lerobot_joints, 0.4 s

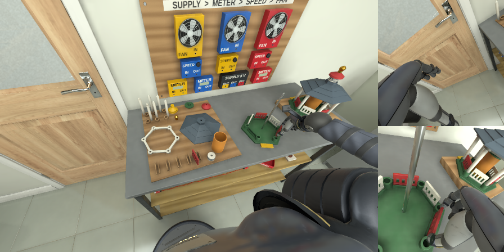R joints 113 119 -129 107 41 -47 73, 339 -638 57, 19 9 -98, 51 -86 2, 37, tips 16 10 124, 15 80 125, 6 43 68, -10 41 61, -21 40 55. L joints 94 88 -69 131 81 -82 44, 421 340 312, 0 0 -100, -100 0 0, 96, tips 15 12 123, 21 -106 124, 4 -106 125, -13 -107 122, -28 -104 102. Torso joints 714. Base. Camera 121 -32 602, 59 -27 -76, -41 -91 0
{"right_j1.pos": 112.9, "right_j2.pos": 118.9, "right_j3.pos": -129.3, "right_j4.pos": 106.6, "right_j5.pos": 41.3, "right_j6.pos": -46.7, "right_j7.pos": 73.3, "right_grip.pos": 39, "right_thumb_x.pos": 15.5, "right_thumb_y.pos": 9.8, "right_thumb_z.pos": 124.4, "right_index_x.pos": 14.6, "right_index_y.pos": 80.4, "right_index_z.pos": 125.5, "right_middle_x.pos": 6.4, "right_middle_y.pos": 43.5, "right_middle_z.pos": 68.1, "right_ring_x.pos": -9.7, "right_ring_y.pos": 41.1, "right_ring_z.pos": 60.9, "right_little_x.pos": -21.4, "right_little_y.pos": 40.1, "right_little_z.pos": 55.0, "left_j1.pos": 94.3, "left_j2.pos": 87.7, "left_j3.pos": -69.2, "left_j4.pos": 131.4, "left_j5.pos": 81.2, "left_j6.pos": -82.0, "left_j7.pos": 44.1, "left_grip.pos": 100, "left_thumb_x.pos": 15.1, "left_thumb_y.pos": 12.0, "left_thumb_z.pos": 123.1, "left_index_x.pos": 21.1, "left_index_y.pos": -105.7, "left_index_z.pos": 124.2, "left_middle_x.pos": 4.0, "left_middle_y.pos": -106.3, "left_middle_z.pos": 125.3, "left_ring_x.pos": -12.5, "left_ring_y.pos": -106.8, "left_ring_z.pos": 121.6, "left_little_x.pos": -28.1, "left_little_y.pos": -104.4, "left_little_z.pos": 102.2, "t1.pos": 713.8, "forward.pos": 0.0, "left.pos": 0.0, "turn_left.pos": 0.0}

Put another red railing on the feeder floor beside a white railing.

{"right_j1.pos": 112.6, "right_j2.pos": 118.9, "right_j3.pos": -128.7, "right_j4.pos": 106.8, "right_j5.pos": 41.7, "right_j6.pos": -47.0, "right_j7.pos": 73.1, "right_grip.pos": 44, "right_thumb_x.pos": 14.5, "right_thumb_y.pos": 6.1, "right_thumb_z.pos": 124.4, "right_index_x.pos": 15.1, "right_index_y.pos": 84.2, "right_index_z.pos": 125.5, "right_middle_x.pos": 6.4, "right_middle_y.pos": 43.5, "right_middle_z.pos": 69.1, "right_ring_x.pos": -9.8, "right_ring_y.pos": 41.2, "right_ring_z.pos": 60.9, "right_little_x.pos": -21.4, "right_little_y.pos": 40.1, "right_little_z.pos": 56.0, "left_j1.pos": 94.3, "left_j2.pos": 87.7, "left_j3.pos": -69.2, "left_j4.pos": 131.4, "left_j5.pos": 81.2, "left_j6.pos": -82.0, "left_j7.pos": 44.1, "left_grip.pos": 100, "left_thumb_x.pos": 15.1, "left_thumb_y.pos": 12.0, "left_thumb_z.pos": 123.1, "left_index_x.pos": 21.1, "left_index_y.pos": -105.7, "left_index_z.pos": 124.2, "left_middle_x.pos": 4.0, "left_middle_y.pos": -106.3, "left_middle_z.pos": 125.3, "left_ring_x.pos": -12.5, "left_ring_y.pos": -106.8, "left_ring_z.pos": 121.6, "left_little_x.pos": -28.1, "left_little_y.pos": -104.4, "left_little_z.pos": 102.2, "t1.pos": 713.8, "forward.pos": -0.2, "left.pos": 0.0, "turn_left.pos": 0.0}
